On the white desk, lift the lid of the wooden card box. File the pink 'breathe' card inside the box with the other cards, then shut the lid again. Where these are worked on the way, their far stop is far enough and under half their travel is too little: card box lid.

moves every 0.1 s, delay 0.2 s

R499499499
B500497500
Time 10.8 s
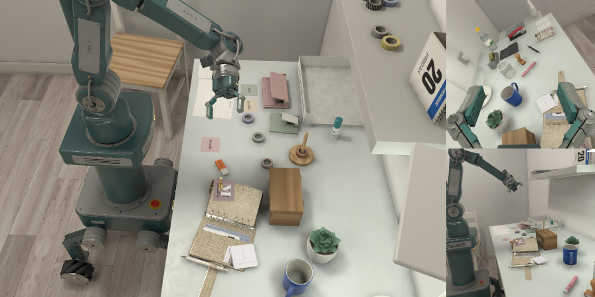C552 R499679417497524403411543514070

B498491500
B496481500
B495471500
B494462500
B492454500
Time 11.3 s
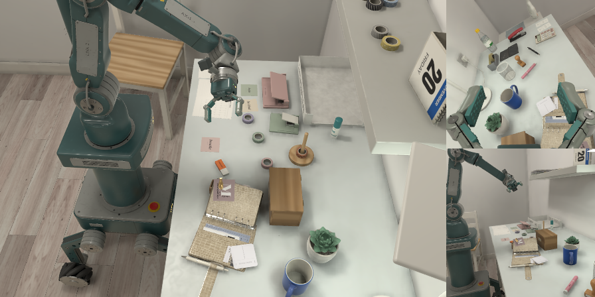C552 R497679410497523403411543513070

B490448500
B489443500
R499498500 B489439500
B489436500
B488434500
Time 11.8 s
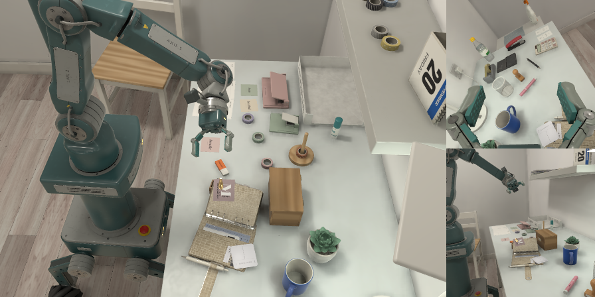C552 R489679381497524403411543513070

B487433500
B488433499
B488435499
B489438500
B490443500
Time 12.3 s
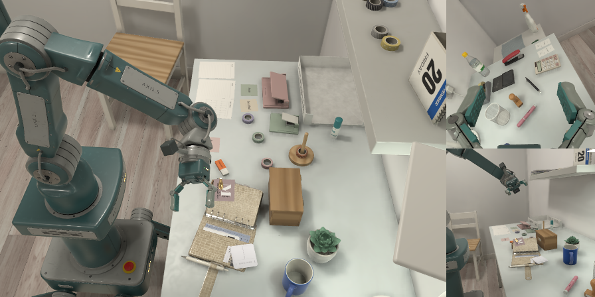C552 R480678345497524403411543514070

B491449500
B492456500
B493463500
B495471500
B496480500
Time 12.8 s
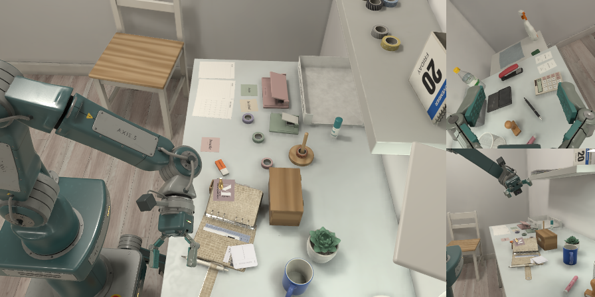C552 R473679318497524403411543514070

B498490500
hold
hold
hold
hold
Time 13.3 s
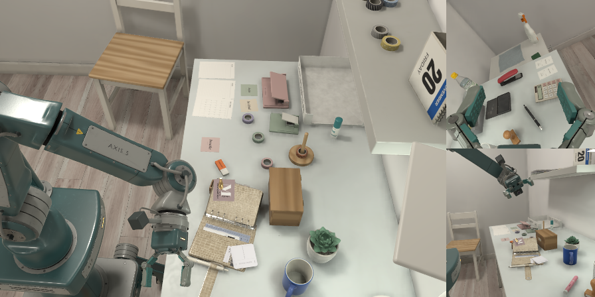C552 R472678314497524403411543514070

hold
hold
hold
hold
hold
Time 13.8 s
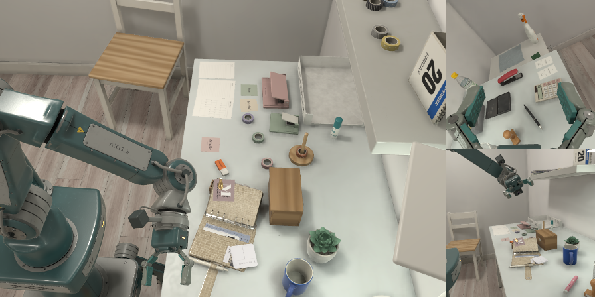C552 R472678313497524403411543514070

R503504508503498499468
R507510517506496499500
R511516528509494498500
R515522537512492497500
R518525542514491497500
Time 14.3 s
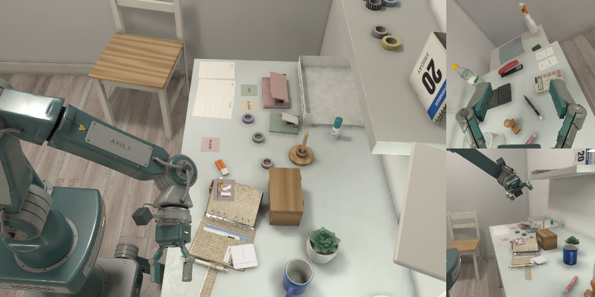C552 R475683320502531405411544512041

R519525542514491497500
R518525542514491497500
R518525543515491497500
R518525543515491496500
R519525543515491496500
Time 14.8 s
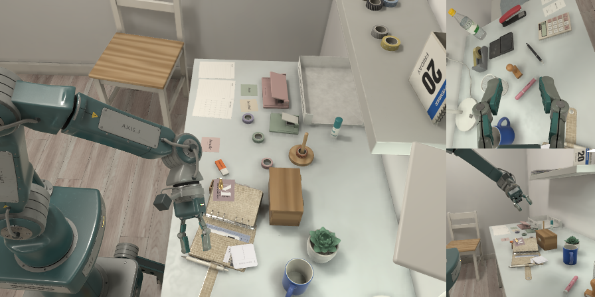C552 R486697344520553418412546509038

R519525543515491497500
R518525542514491497500
R518525542514490497500
R518525543515490497500
R518525543515491496500
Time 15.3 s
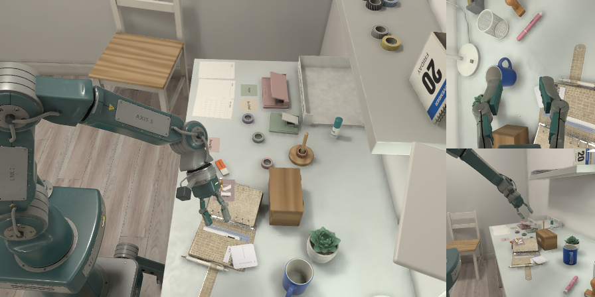C552 R497712367536570439413550506038

R519525543515491496500
R519525543515490497500
R518524542515490497500
R518524543515491496500
R518524542515491496500
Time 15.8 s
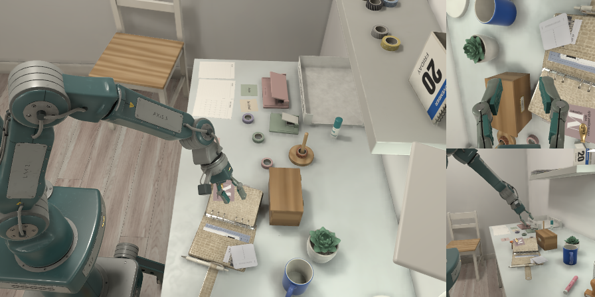C552 R507726391549581466416553505038

R520525541514491497500
R522527537513491497500
R527531526510493497500
R530532514506496498500
R527526504
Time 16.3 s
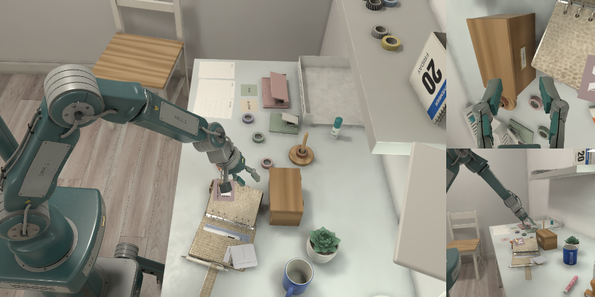C552 R520742412557582493418557505038

R519518499
R510508497
R503501498
hold
hold
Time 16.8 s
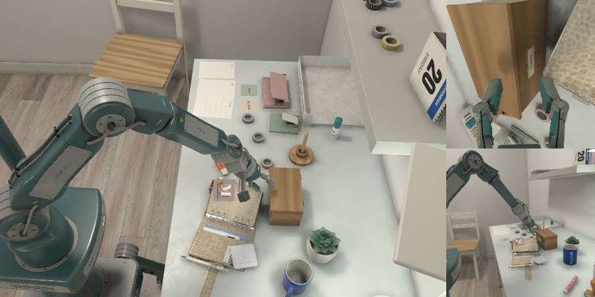C552 R529751413557582496418557506038

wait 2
R499497498
R498496498
hold
R499498499
hold
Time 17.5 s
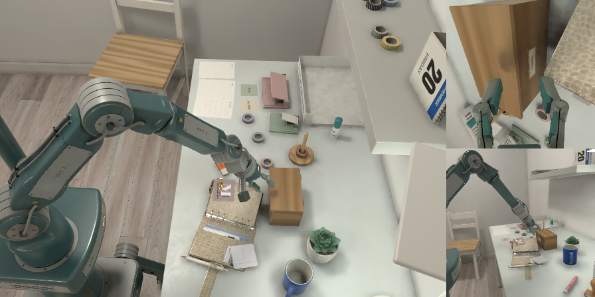C552 R528750412557582496418558505038

hold
R503501500
R508506502501499500500
R512507503
R514506502
R513503501
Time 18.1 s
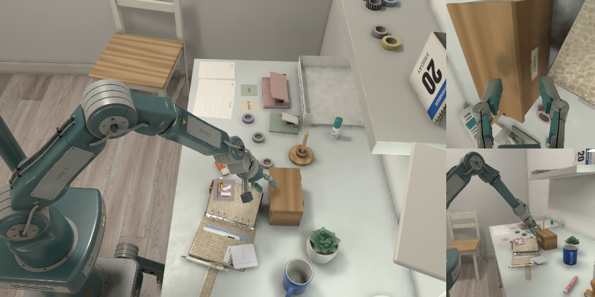C552 R532753413557582497418557505038

R510500500
R506495499
R502493499
R500487499
R501481500
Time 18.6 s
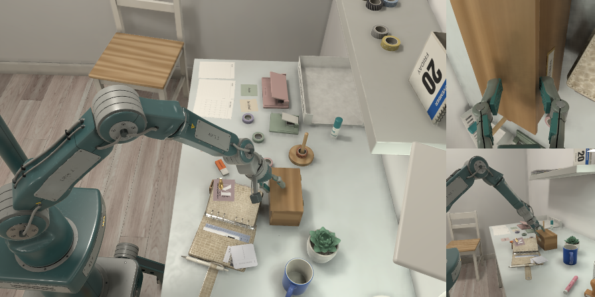C552 R537753413557582497418557505038

R504475499500500499500
R508470499500500498500
R514468498500500498500
R520468498500500498500
R526473498
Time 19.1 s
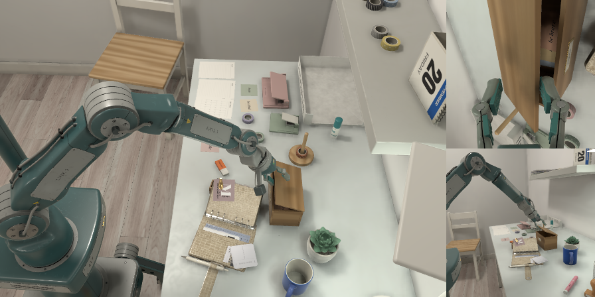C552 R541740413559581497419559505038

R531478497
R533484497
R532490497500500502500
R527495498500500503500
R520498498500500502500
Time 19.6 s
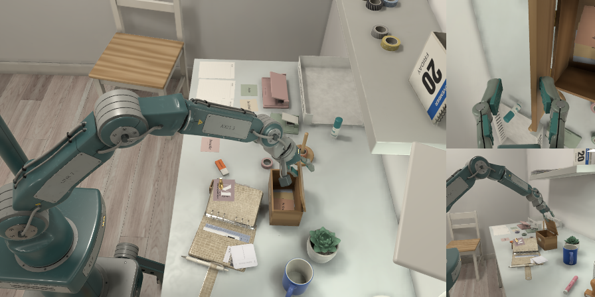C552 R557730412558581497419558505038

R512499498501500501500
hold
R499498499500500500500
hold
hold
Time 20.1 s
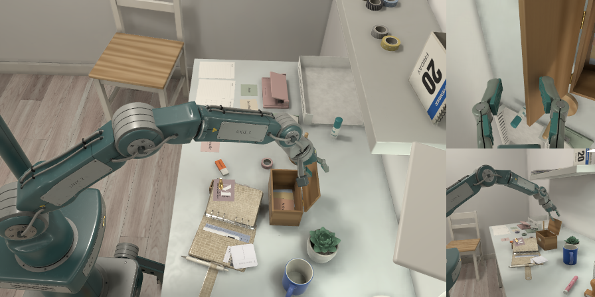C552 R563730412556583497417556505038

R495492499
R490484500500500500492
R481482506498497500500
R472487513494492500500
R467496519491488500500
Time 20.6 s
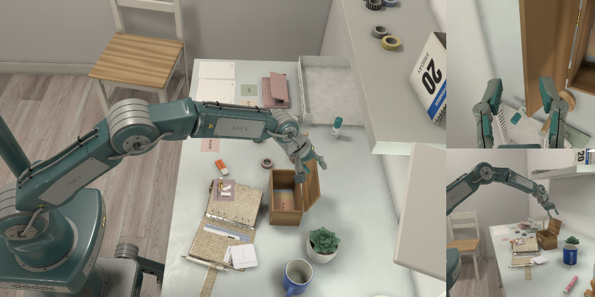C552 R559725413556583497417556503030

R468504522490486500500
R469509523489485500500
R470510523489485499500
R470511523489485500500
R470510523489485500500
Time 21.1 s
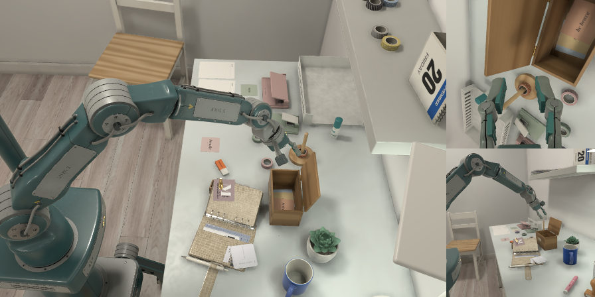C552 R542728425557582495421554471030

R470510523489485500500
R470509523490486500500
R469510523490486500500
R469510523489485500500
R470510523489485500500
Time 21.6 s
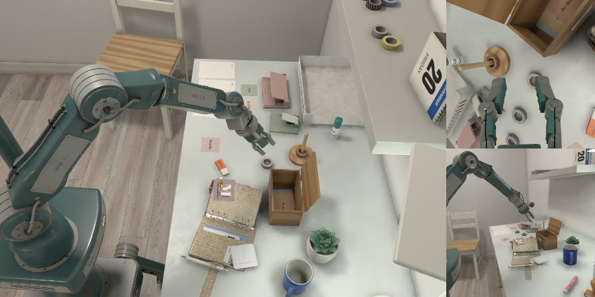C552 R527735439559581495433545441030

R470510523489485500500
R470511523489485500500
R470512523489485500500
R471514523490485500500
R472516522490485500500
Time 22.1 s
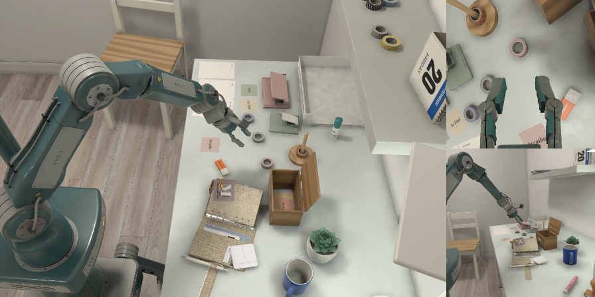C552 R511742452560580494454529416030

R472521521489485500500
R473525520489486500500
R475531519489486500500
R477536517490485500500
R481532513492488500500
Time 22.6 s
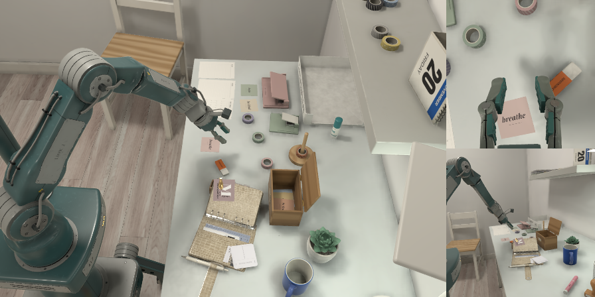C552 R497755464562578495479510403030

R487523509494491500500
R492512505497495500500
hold
R499499499500500500500
hold
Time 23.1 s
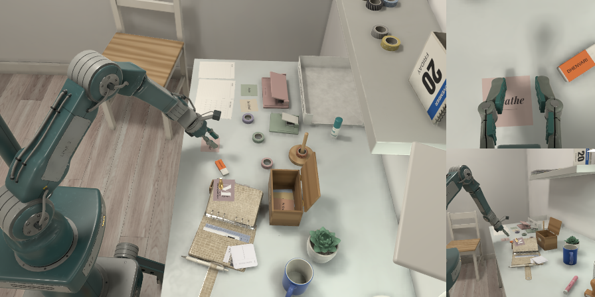C552 R491766469562578496493500400030

hold
R502502502
R507507506500499500500
R511512508
R512513510500499500500
R509512507
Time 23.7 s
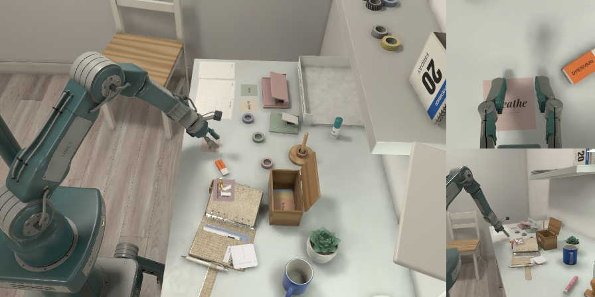C552 R493769471562578496494500400030

R504510503500499500500
R500507500
R498505500
R495505499
R491505499
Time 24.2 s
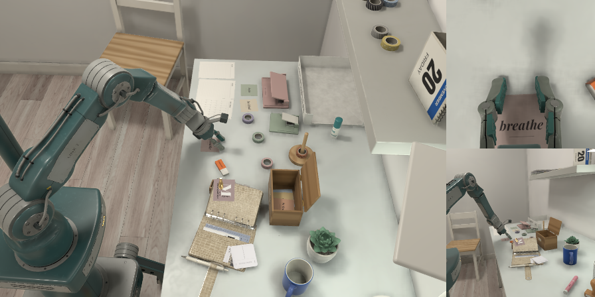C552 R497775474562578497495500400030

R486505499
R483505499
R481505499
R480505499
R481505499
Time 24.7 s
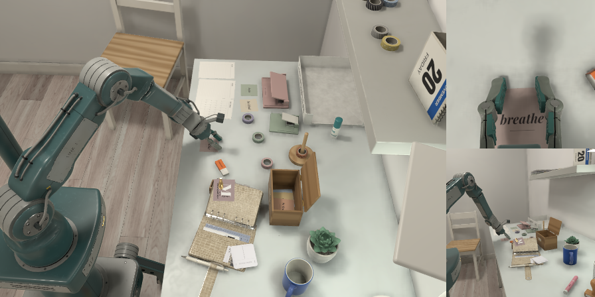C552 R493775474563577497495500400030

R481505499
R480505499
R481505498
R481505498
R481505499
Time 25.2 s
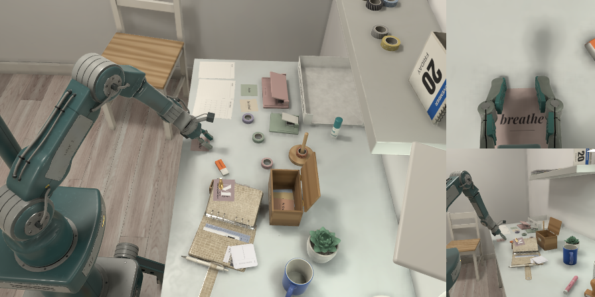C552 R485775475563577497495500400030

R481505499
R481505498
R481505498
R482505498
R486505498
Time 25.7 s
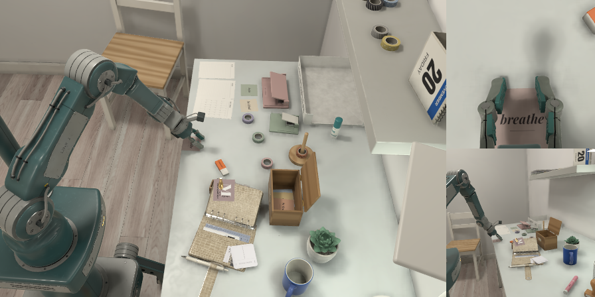C552 R477775475564577497495500400030

hold
hold
hold
R497496498500500502506
R498489498501501501500
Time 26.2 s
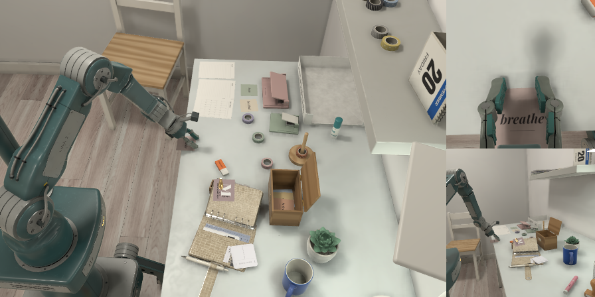C552 R474775476563577497495500400030

R494485499509509498500
R487488500518517495500
R482491501523521493500
R480494501525522493500
R480495501526524493500
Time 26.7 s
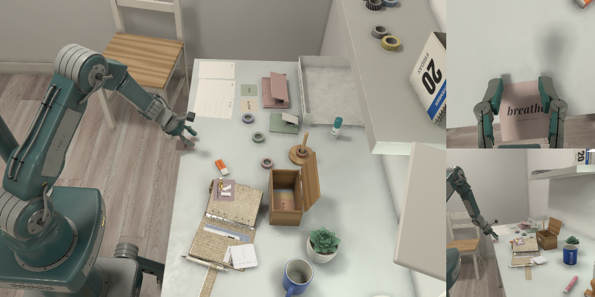C552 R470770476566575500479519404036

R480495501527525492500
R479495501527525492500
R480495501528524492500
R482500500527524492500
R485505499526524492500
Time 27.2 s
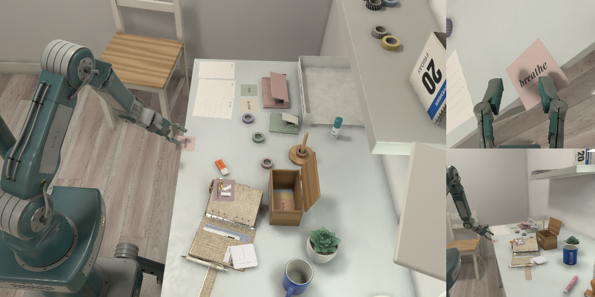C552 R459768477577563503450564442036

R491514498524522493500
R498521497521519494500
R507517496515513496500
R513508497508507498500
R516501498
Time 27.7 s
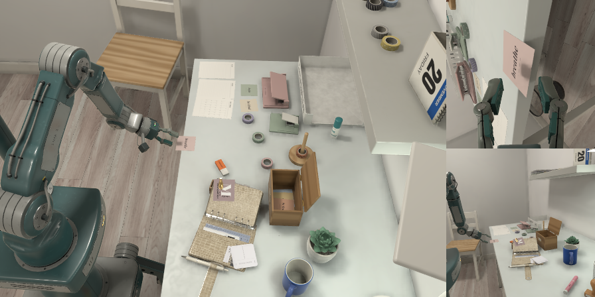C552 R454776477585552496447585497036

R514499498
R508498499
R503498499
hold
hold
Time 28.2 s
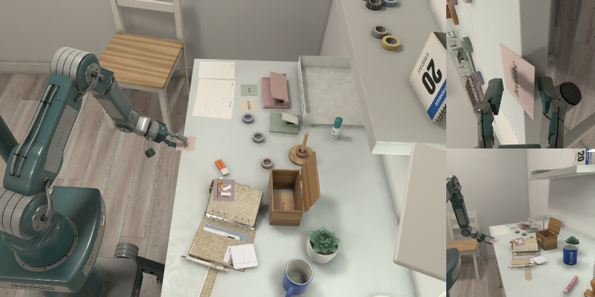C552 R461777476585552495448586502036

R499492499
R499486499
R499483499
R500485499
R500490500
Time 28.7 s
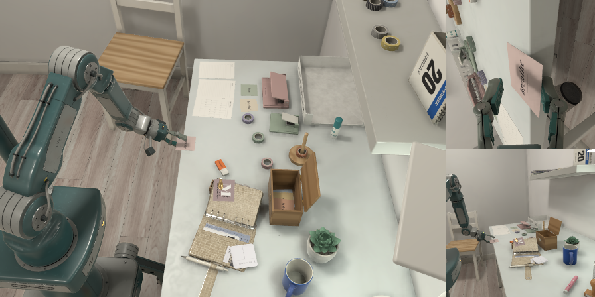C552 R461773476585552495448586502036

hold
hold
R499499499500500500464
hold
hold
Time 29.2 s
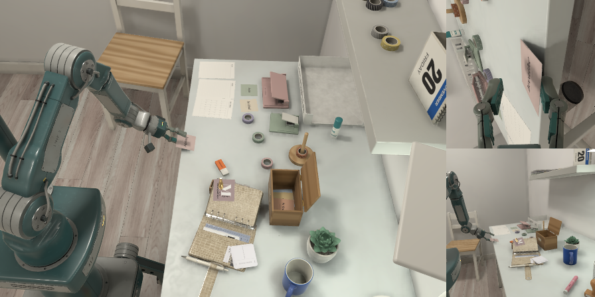C552 R461770476585552495448586502036

R500498499
hold
hold
R500497499
R501489498
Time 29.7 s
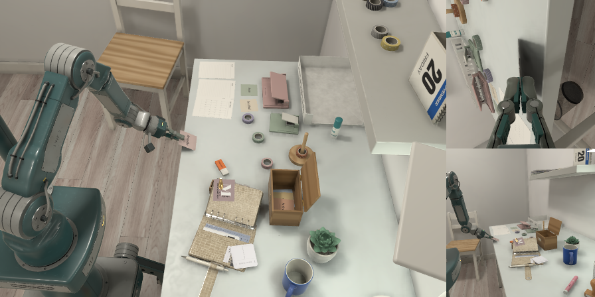C552 R461770476585552495448585502000

R502479497500500502500
R504466495501500504500
R506456493501500505500
R510452491500500505500
R515453488500500506500
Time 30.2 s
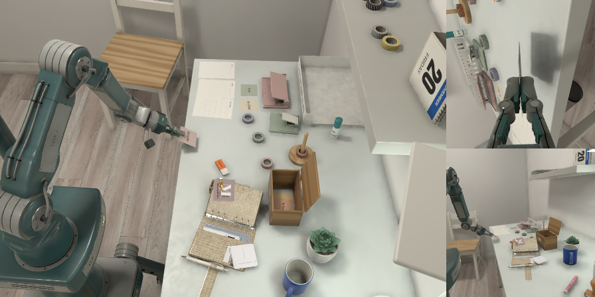C552 R462760475583555496445583503000

R522460481501501507500
R528468475501501508500
R534478472500500509500
R537486470500500509500
R538491468501500508500
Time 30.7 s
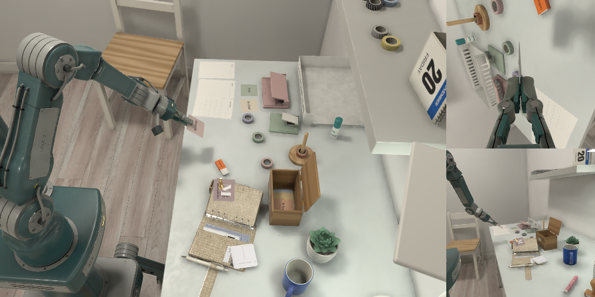C552 R474739465575566496434575504000

R538492468501500508500
R537493468501501508500
R537493468501501508500
R538493467500500508500
R539493467500500508500
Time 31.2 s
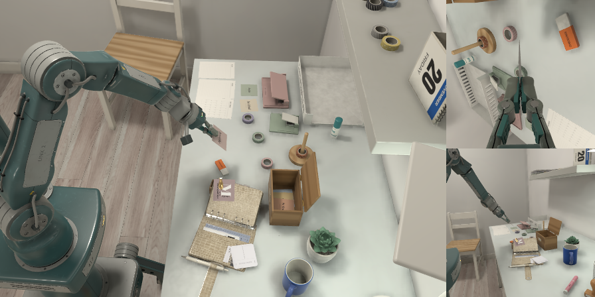C552 R495735447563577496423563505000

R538493468500500508500
R538492468500500508500
R537493467501500508500
R537496467501500507500
R537502469500500505500
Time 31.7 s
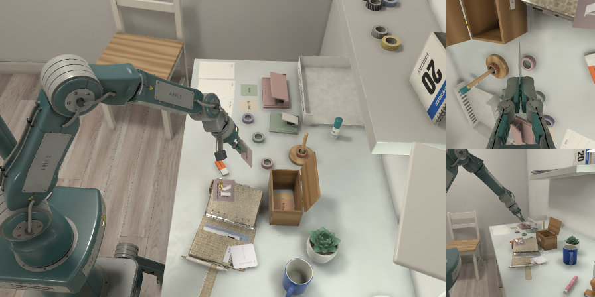C552 R516732430550587497414550506000

R535508471
R526509477500499501500
R517507484
R508503491
hold
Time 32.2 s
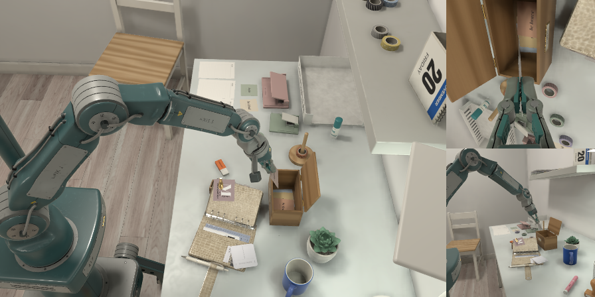C552 R534735415543590498410544506000

hold
hold
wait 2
R499499500
hold
hold
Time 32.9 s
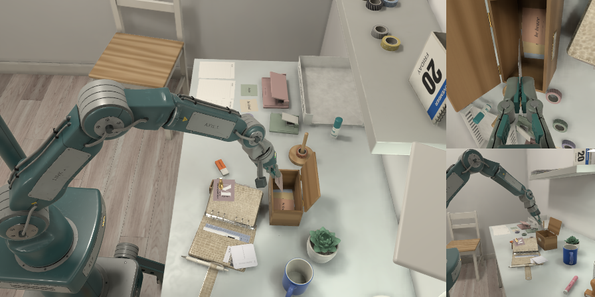C552 R535736414544590498410544505000

hold
R502507499
R506517498
R512527498
R516533498
R516536498
